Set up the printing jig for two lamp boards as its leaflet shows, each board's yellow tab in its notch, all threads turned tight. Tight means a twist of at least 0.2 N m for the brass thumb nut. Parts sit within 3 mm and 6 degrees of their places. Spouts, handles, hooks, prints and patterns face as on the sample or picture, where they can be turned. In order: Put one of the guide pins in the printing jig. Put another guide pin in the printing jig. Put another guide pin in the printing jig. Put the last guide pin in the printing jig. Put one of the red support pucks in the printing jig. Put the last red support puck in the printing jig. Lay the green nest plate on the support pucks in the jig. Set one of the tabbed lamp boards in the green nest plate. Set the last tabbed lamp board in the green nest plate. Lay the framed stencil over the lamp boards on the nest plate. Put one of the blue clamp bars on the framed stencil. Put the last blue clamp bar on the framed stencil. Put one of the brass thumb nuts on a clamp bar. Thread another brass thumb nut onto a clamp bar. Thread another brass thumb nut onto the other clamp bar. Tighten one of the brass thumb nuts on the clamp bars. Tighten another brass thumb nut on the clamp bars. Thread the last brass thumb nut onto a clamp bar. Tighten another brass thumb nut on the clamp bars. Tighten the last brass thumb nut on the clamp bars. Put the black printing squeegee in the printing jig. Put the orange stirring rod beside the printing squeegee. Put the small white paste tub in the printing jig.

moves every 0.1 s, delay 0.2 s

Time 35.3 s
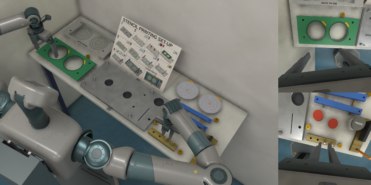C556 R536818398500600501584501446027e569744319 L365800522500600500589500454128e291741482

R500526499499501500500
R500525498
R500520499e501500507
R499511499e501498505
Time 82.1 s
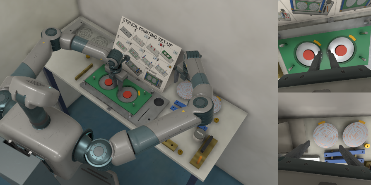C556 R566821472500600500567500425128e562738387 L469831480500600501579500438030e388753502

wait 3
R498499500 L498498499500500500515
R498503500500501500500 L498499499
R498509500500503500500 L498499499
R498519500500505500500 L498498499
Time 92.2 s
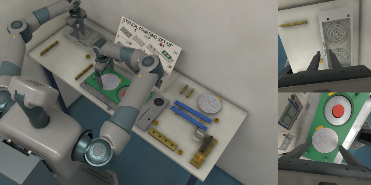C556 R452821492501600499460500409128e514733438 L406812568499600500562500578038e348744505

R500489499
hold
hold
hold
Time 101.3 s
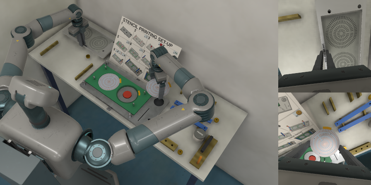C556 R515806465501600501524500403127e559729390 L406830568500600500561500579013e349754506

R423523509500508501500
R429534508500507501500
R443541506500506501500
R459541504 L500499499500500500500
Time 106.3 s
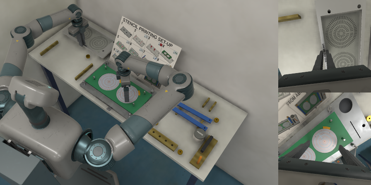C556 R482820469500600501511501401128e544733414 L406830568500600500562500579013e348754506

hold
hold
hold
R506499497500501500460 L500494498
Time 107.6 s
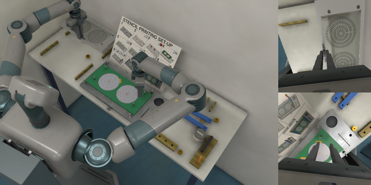C556 R508816462500600500492500400044e559732391 L405809567499600499562501579013e346741505

R571498477500516499500e517505456 L466470458501500498500
R572500477500515499500e514505459 L462484451501500498500
R572502478500515499500e511505464 L460497448
R572504478499515500500 L461505445
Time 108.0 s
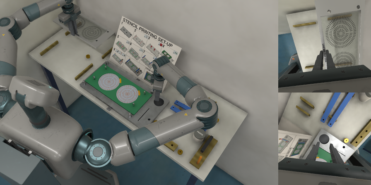C556 R535815454500600501472500404044e566734375 L395797554500600501562500579013e328737501

R572505478500515500500 L469509442500500499500
R571506478500515499500 L479510438
R565505479500514499500 L496510437501500499500e470506486
R556504482500512499500 L512510437e488501494
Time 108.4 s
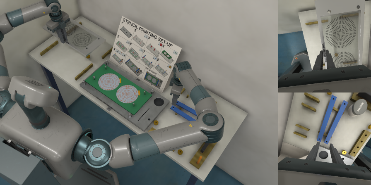C556 R560817447499600500455500411044e569737363 L384799536500600501561499579013e310739494

R542503486500509499500 L529510442
R528502490500506499500 L540511448500501498500
R515501494 L548511453
R506500497 L551511455
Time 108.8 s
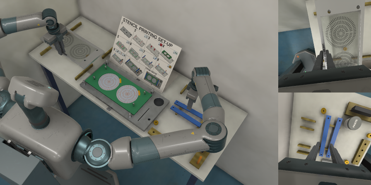C556 R576818442499600500445500416044e570738358 L391803517500600502561498579013e309739494

L552510456501500498500e545500518
R500499499 L552510457e548498517
L552509458
L552509458
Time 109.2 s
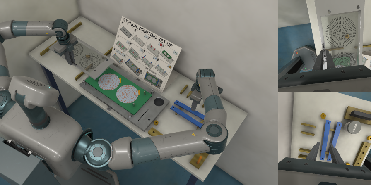C556 R577819442500600500444500417044e570739357 L409807503501600502561498579013e323739500

L552509457501501498500
L551510457502501498500
L551510457
L551510458e563502505
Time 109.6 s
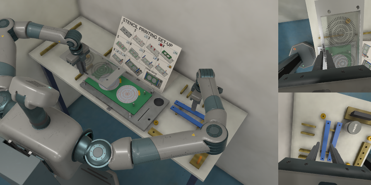C556 R577819442500600500444500417044e570739357 L426811489501600502561497579013e342740504

L551509458
L550509459
L546509462501500498500
L541508466
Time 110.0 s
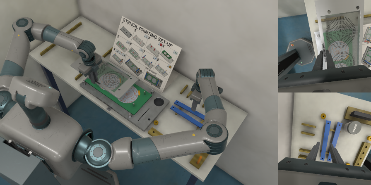C556 R578819442500600500444500417044e570739357 L442815477501600503561497579013e365741506

L530505474
L520503482
L510500491
hold
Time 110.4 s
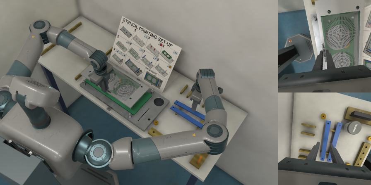C556 R578819442500600500444500417044e570739357 L456818466502600503561496579013e380743504

L500498499502500498500
hold
hold
hold
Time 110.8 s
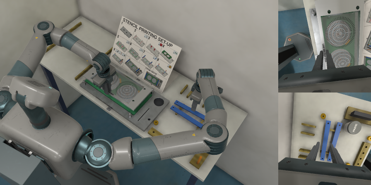C556 R577819442500600500444500417044e570739357 L457818465503600503561496579013e381744503

L499497500
hold
R497498500 L499497501502500499500
R497497500
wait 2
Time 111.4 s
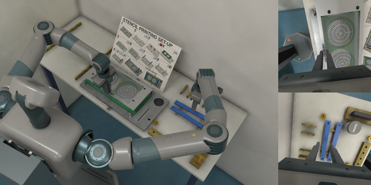C556 R577819442500600500444500417044e570739357 L457818465503600504561495579013e381743503

R498498500
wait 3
L500499499501501498500
L500501499
L500503499
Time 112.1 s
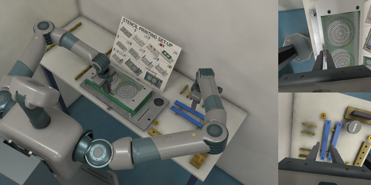C556 R577818442500600500444500417044e570739357 L457818465503600504561495579013e381743503

L499503500
L499504500
L499504500
L499504500
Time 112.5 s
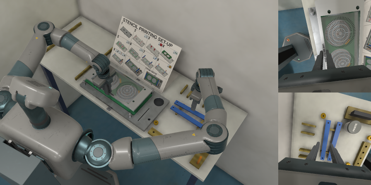C556 R577818442500600500444500417044e570739357 L457820465504600504562494578013e381745503

L499504500
L499504499
L499505499
L499505499
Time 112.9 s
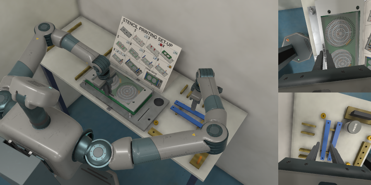C556 R577818442500600500444500417044e570739357 L457822465504600504562494578013e381746503

L499505500
L499504500
L499504500
L499504500
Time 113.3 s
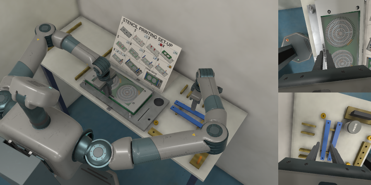C556 R577819442500600500444500417044e570739357 L457825465504600504562494578013e381748503

L499504500
L499504500
L499504500
L499505499
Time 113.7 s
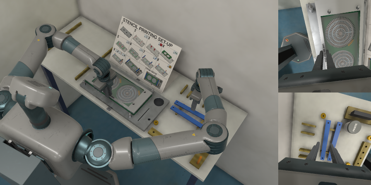C556 R577818442500600500444500417044e570739357 L457827465504600504562494578013e381749504

L499505499
L499505499
L499504500
hold
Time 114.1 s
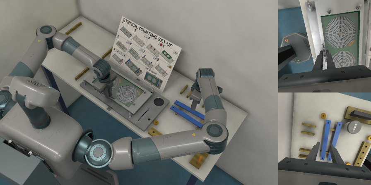C556 R577818442500600500444500417044e570739357 L457829465504600505562494578013e382751503

hold
L499498500501500499500
hold
hold
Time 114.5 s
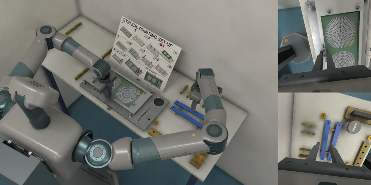C556 R577818442500600500444500417044e570739357 L457829465504600505562494578013e382751503

hold
L498497499
hold
hold
hold
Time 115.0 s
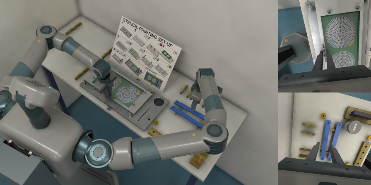C556 R577819442500600500444500417044e570739357 L457829465504600505562494578013e381751503

hold
R498502499 L499499500500500500516
R498507499
R498515499500501500500 L499497500
R498523499500501501500 L498493500
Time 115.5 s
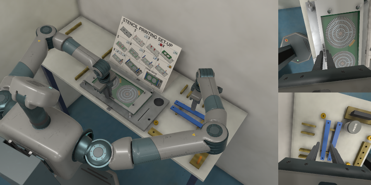C556 R577819442500600500444500417044e570739357 L457828465504600504562494579029e381751503

R498527499 L496480502
R497528499501500501500 L491466506
R497523499 L480454515500500500500
R497516499 L467449525
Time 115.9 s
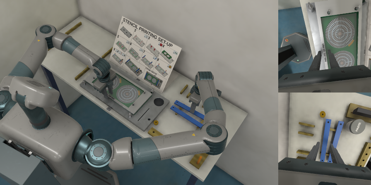C556 R577827442499600500443499417044e571743358 L457825465504600505562494579029e380747504

L452449536499500501500
R498502500500500500471 L442452543
L437460548499500501500e422481499
L435471549499500501500e423490495
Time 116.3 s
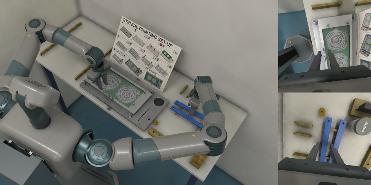C556 R576832442498600501444500417027e571745358 L443807476504600504562495579029e362738505

L435484550e426497491
L435492550499500502500
L434498550499500502500
L434499550
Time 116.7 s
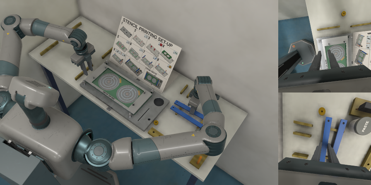C556 R576832442498600501444500417023e571745358 L422800493503600503562496578029e336736503

L434500550499500501500
L434500550e448507480
L435500550499500501500
L436499549
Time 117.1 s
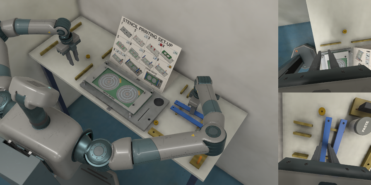C556 R576832442498600501444500417023e571745358 L403799507502600501562498578029e315739496

L440499546
L446499541500500502500
L459499531
L472499521
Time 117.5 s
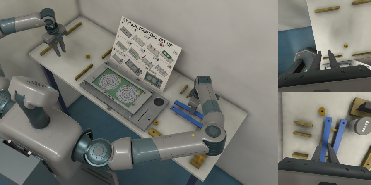C556 R576832442498600501444500417023e571745358 L380800525502600500562499578029e302741490

L485499511
hold
hold
hold
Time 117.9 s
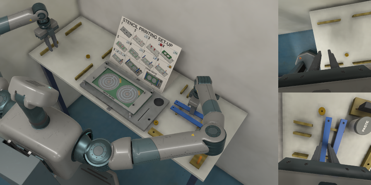C556 R576832442498600501444500417023e571745358 L372800531500600500562500578029e299742488

hold
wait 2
R500499498 L501499498
hold
hold
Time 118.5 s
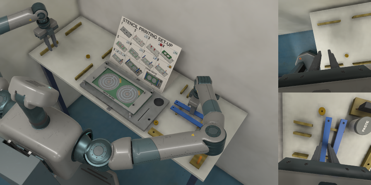C556 R576832442498600501444500417023e571745358 L372800531500600500562500578029e299742488

hold
R500499499
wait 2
R498495500
R494490502500498500500
R483479508501495500500
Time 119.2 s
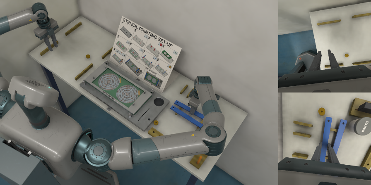C556 R576832442498600501444500417023e571745358 L373800531500600500562500578029e299742488

R470470514500491500500
R453462521500486500500e495481522
R440459527500482500500e492477532
R431459531500480500500 Le502498501
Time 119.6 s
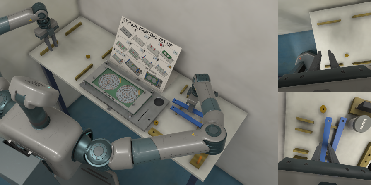C556 R568824446498600501451500413023e570741361 L373799531500600500562500578029e299742488

R428459532500479500500
R427463533500478500500 L499499499
R427468532500477500500
R426479533500478500500
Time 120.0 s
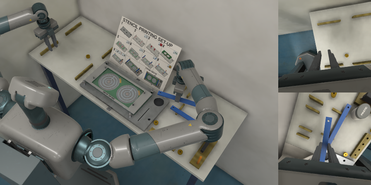C556 R548813455499600500470500405023e566733374 L373800531500600500562500578029e299741488

R427487533500478500500e475490556
R427494533500478500500e471492558
R427497533500478500500e468495558
R426499533500478501500e465497557
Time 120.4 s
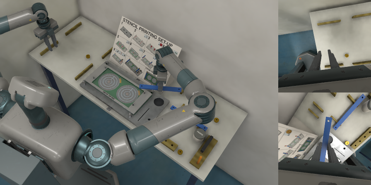C556 R520806468500600500499500400023e558729392 L373800531500600500562500578029e299741488

R427500533501478501500
R427503533501477501500
R427506533501477500500
R427509533501478500500
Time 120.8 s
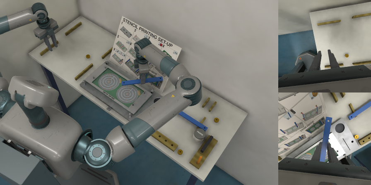C556 R499806478499600499521499402023e546728411 L372800531500600500562500578029e299741488

R427511533501478500500
R427513532501478500500e443511549
R428514532501478500500e439513547
R427514532501478500500e435514544
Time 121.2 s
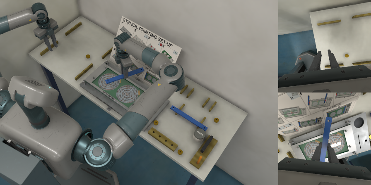C556 R471810490500600499549499413023e528731428 L372800531500600500562500578029e299741488

R428514532501478500500e433518540
R433513530501480500500e434516534
R441512527501482501500
R456508520501486501500
